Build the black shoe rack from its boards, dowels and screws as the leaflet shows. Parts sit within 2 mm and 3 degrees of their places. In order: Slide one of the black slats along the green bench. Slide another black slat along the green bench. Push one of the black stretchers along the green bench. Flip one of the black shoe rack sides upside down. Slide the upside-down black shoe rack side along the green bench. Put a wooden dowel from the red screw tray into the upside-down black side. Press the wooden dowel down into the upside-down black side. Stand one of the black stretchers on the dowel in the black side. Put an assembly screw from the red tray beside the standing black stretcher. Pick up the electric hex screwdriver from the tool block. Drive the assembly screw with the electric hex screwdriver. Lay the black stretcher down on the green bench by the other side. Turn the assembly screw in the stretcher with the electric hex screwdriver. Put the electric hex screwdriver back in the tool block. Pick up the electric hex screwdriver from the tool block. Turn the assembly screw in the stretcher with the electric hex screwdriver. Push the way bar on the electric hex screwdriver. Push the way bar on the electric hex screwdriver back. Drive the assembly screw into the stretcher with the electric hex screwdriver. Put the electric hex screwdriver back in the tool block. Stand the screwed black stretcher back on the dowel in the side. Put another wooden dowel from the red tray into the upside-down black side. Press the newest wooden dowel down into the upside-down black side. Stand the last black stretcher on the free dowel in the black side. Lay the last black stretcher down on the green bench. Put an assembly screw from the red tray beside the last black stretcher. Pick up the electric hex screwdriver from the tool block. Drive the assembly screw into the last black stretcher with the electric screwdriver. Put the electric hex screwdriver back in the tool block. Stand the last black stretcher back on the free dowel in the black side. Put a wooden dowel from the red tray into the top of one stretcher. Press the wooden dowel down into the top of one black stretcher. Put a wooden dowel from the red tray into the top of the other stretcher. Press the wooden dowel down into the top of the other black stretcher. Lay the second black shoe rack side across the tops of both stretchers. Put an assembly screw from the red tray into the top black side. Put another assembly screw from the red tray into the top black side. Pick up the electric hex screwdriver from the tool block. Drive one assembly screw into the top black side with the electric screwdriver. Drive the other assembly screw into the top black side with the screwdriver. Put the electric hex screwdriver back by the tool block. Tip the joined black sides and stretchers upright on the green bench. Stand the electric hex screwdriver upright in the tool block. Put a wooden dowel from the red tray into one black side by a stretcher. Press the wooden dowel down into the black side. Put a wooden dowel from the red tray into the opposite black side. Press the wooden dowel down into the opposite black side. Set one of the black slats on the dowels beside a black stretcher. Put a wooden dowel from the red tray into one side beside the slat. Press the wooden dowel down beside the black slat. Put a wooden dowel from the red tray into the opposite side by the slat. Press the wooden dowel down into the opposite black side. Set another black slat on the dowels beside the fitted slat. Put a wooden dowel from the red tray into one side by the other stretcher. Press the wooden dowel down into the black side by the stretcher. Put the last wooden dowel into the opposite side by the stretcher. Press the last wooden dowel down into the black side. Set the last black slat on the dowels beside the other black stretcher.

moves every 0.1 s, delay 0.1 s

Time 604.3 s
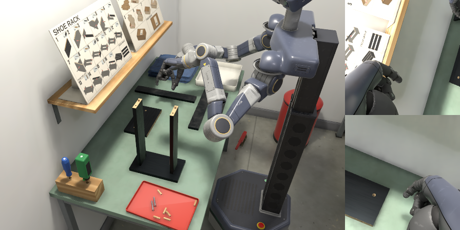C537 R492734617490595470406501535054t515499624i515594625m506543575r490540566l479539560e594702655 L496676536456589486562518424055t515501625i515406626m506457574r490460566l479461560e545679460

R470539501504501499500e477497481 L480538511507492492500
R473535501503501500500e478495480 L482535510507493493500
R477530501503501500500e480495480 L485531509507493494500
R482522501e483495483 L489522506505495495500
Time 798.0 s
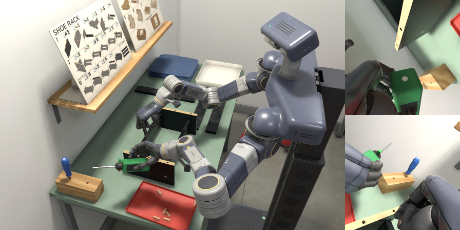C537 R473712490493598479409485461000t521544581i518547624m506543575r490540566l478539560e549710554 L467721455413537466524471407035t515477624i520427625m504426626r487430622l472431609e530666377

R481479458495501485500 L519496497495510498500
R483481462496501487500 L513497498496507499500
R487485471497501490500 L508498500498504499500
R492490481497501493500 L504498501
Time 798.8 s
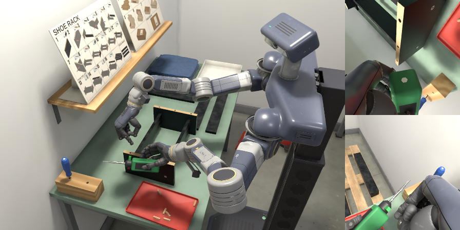C537 R463699464524592470408512463000t521544581i518547624m506543575r490540566l478539560e536681527 L476720454410538478506462408036t514477624i520427625m504425626r487429622l472431609e537655373

Li500531489m500518494
hold
hold
R501499502 L501498502
hold
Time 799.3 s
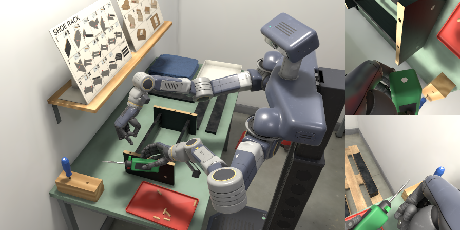C537 R462699464523593470408512464000t521544581i518547624m506543575r490540566l478539560e536681528 L475720454410538478507462408036t514477624i520427625m503425626r487429622l472431609e537655373

R502499502 L501498501499500501500
hold
hold
R501505496503499498500
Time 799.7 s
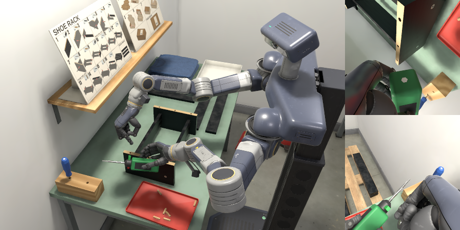C537 R462699465523593470408511464000t521544581i518547624m506543575r490540566l478539560e536681528 L475720454410537478507461408036t514477624i520427625m503425626r487429622l472431609e537655373

R500511492505498495500
R500512491506497495500
R500512491506497495500 Lt503453477m501518493r501509497
R501510493
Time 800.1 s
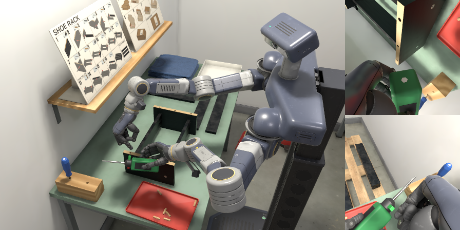C537 R462704461531593478410521462000t521544581i518546624m506543575r490540566l478539560e536674521 L475720454410537478507461408036t514477624i520427625m503425626r487429622l472431609e537655373

R503506497501500499500
R502505500
R503502500
R503502500
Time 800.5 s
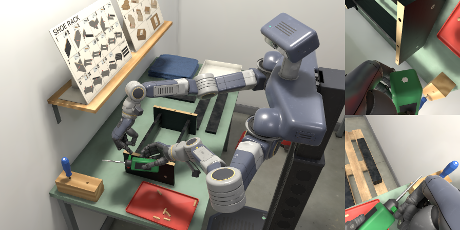C537 R461707459533592480411524461000t521544581i518547624m506543575r490540566l478539560e538667513 L475720454410537478507461408036t514477624i520427625m504426626r487430621l472431609e536655373

R503502500
R503501499
R503502500
R503502500i499502501
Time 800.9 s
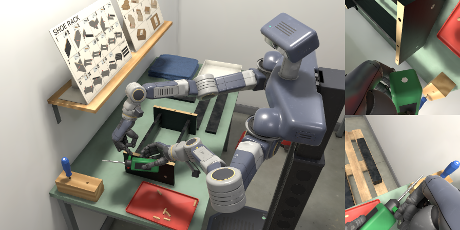C537 R461709459533592480411524462000t521544581i518546624m506543575r490540566l478539560e538668513 L475720454410537478507462408036t514477624i520427625m504426626r487430621l472431609e536655373

R503502500 Lt504452476r501508498
R504502500i499503501
R504502500
R503501501
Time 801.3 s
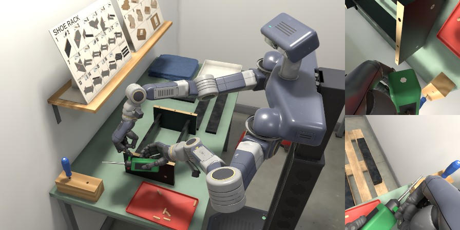C537 R462709458533592480411523461000t521544581i517546624m506543575r490540566l478539560e538668513 L475720454410537478507461408036t514477624i520427625m504425626r487430621l472431609e536655373

Ri499504501
hold
hold
hold
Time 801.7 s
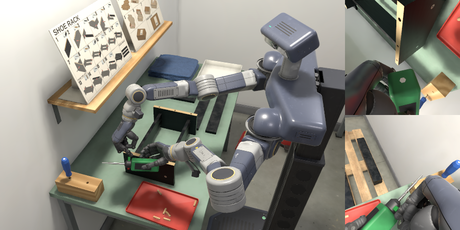C537 R461710458533592480411524462000t521544581i518545624m506543575r490540566l478539560e538668512 L475720454410537478507461408036t514477624i520427625m504425626r487430621l472431609e536655373

hold
Ri499505502
hold
Ri499506502
Ri499506502
L502499501
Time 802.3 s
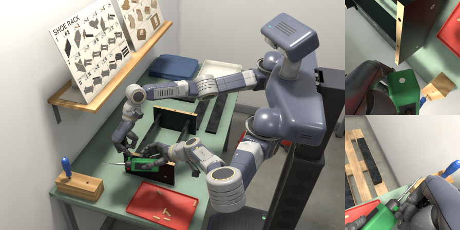C537 R461710458533592480411524462000t521544581i517547624m506543575r490540566l478539560e538668512 L475720454410537478507461408036t514477624i520427625m504425626r487430621l472431609e536655373

Ri499506502 L503501501
L505502500
L507501500
L507499502
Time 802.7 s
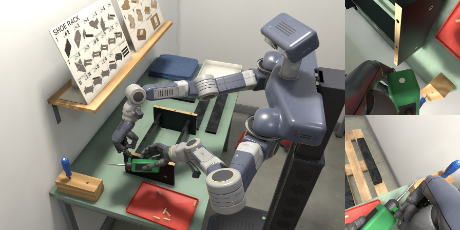C537 R461710458533592480411524462000t521544581i517549625m506543575r490540566l478539560e538668512 L476721453410537478507461408036t514477624i520427625m504425626r487430621l472431609e537656373

Ri499503501 L505496503
L503494503
Ri499502501 L502493504
L502493504
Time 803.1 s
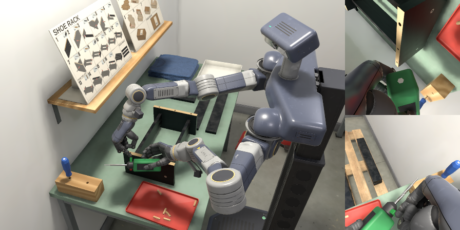C537 R461709458533592480411523462000t521544581i517550625m506543575r490540566l478539560e538668512 L477720454410538478507462408036t515477624i520427625m504425626r487431621l472431609e537656373

Ri499502500 L502494503
Ri500499500 L501494502
Ri500501500 L501494503
L502495503
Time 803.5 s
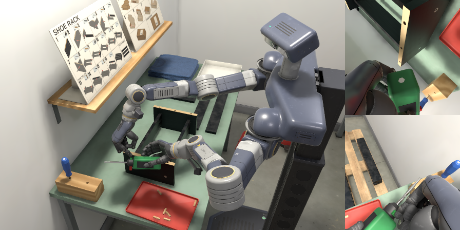C537 R461710458533592480411523462000t521544581i517547624m506543575r490540566l478539560e538668512 L477718455410537478507461408036t515477624i520427625m504426626r487431621l472431609e536654374

Ri500502501
Ri499505502 L501497501500501501500
hold
Ri499503501
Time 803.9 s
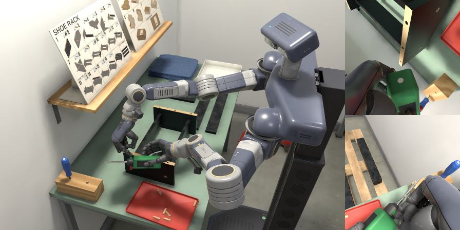C537 R461709459533592480411523462000t521544581i517547624m506543575r490540566l478539560e538668512 L477718455410537478506462408036t515477624i520427625m504426626r487431621l472431609e536653374

Ri499503501 L502498501
hold
R504500501
R505496504
R507490509i499504501
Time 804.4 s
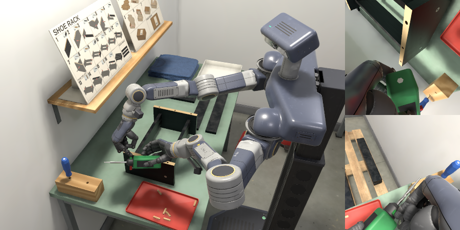C537 R461709458533592480411523462000t521544581i517547624m506543575r490540566l478539560e538668512 L477718455410537478506462408036t515477624i520427625m504426626r487431621l472431609e536653374

R510482517500501501500 L500498501502499499500
R512477524500502502500i500499500 L498497501503497498500
R511486531500505503500 L495496501505495497500
R510498535500509505500e500529541 L493495501507494496500
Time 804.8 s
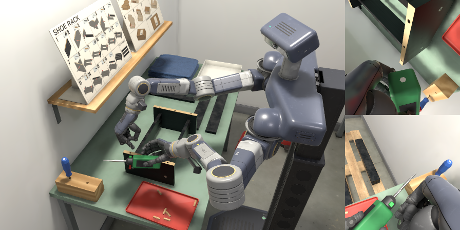C537 R464703465531593480410522463000t521544581i517548625m506543575r490540566l478539560e536676523 L476717455411539478507464407036t515477624i520427625m504426626r487431621l472431609e536653374

R508508538501512507500 L491495501509492494500e499509498
R508514539501513508500 L489494501511490493500e498511499
R507517539501514509500i500499500 L488494500512490492500e499504500
R506518539501514510500 L487493500512490492500e498499502
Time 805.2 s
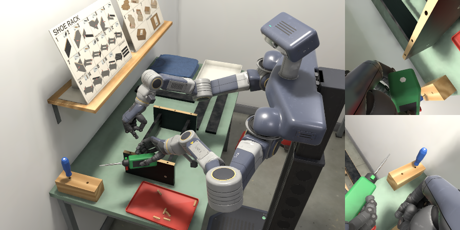C537 R467705481517596476403512479000t521544581i517549625m506543575r490540566l478539560e538691541 L472716456418550473516476404036t515477624i520427625m504426626r487431621l472431609e536656374

R506516536501513509500 L487492501512489492500e496501502
R505514532501512507500 L487492501512489492500e495500504
R504511525501509506500 L487493500512489492500
R503508518501506504500 L487493500512489493500m500518492r501506499
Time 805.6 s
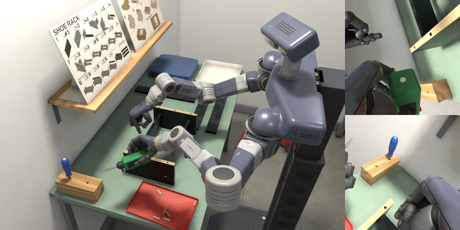C537 R468713496499597476400499500000t521544581i517547624m506543575r490540566l478539560e546705553 L466714455430566471530490405036t515477624i520427625m504426626r487431621l472431609e535655375

R503504510500503502500 L487493500512490493500
L487493500512490492500
L487493500512489492500
L487493500512489492500
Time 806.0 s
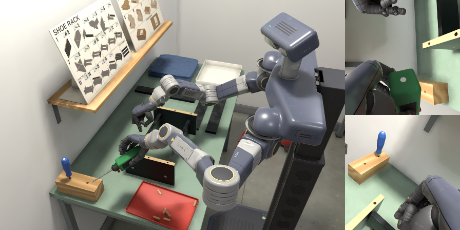C537 R468716501493597476400495506000t521544581i517547624m506543575r490540566l478539560e549709556 L460712455444579475544503410036t515477624i520427625m503426625r487431621l472431609e533656375

L487493500512490492500e495503503
L487493499512490493500e495502504
L487493499512489493500e494504504
L487493500512489492500e494506503
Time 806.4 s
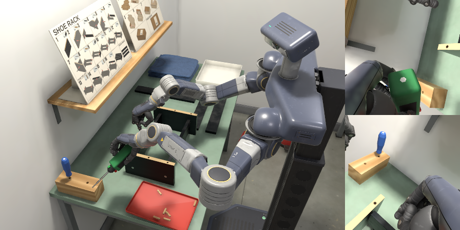C537 R468715501494597477400495506000t521544581i517547624m506543575r490540566l478539560e549709556 L454710455458589482559512420036t515477624i520427625m503426625r487431621l472431609e531657377

R501500501 L487494500512489492500e493508504
R501500501 L487494499512489492500e493507505
L487494499512490492500t502452476e494507504
L487493499512490493500e493508505
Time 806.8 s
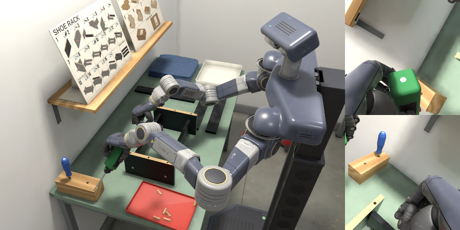C537 R468716501494597477400495505000t521544581i517547624m506543575r490540566l478539560e549709556 L448709455472596494574517435036t515477624i520427625m503426625r487431621l472431609e529660378

L487493498512489493500e494505505
L487494498512489492500
L487494499512489492500
L487494499512489492500
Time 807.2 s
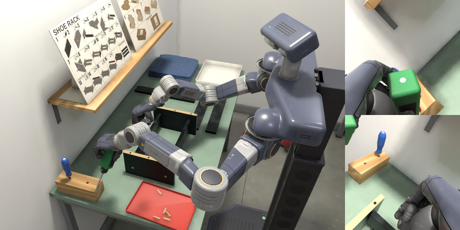C537 R468716501494597477400495505000t521544581i517547624m506543575r490540566l478539560e549709556 L442707454484598508585518451036t514477624i520427625m503426625r487431621l472431609e526663380

L487494499512489492500
L488494499512489493500
L488495498512489493500
L487495498512490492500e492506508
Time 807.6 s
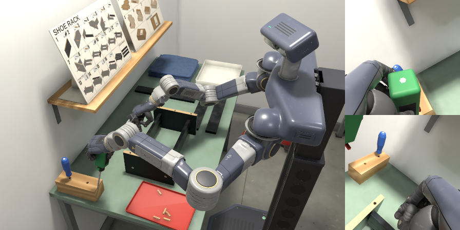C537 R468716501494597477400495505000t521544581i517547624m506543575r490540566l478539560e549709556 L436705454494597525594514469036t514477624i520427625m503426625r486431621l472431609e524666382

L481497501512490492500e487504514
L471500505511490493500e480508523
L465504509508492495500e477509530
L464506511505496497500e477507535
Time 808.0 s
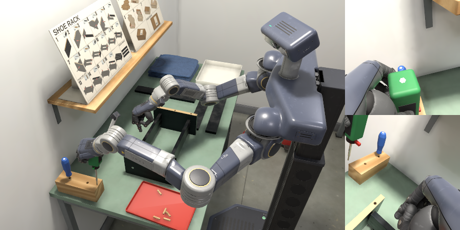C537 R468716501494597477400495505000t521544581i517547624m506543575r490540566l478539560e549708556 L426705455500591542599506486036t514477624i520427625m503425625r486431621l472431609e518669388

L472506510502498499500
L482504508
L491500504
L498498501
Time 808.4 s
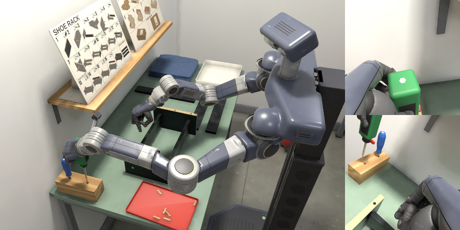C537 R468716501494597477400495506000t521544581i517547624m506543575r490540566l478539560e549709556 L413708460502589546599503490036t513477624i520427625m503425625r486430621l472431609e510672401

hold
hold
hold
hold
hold
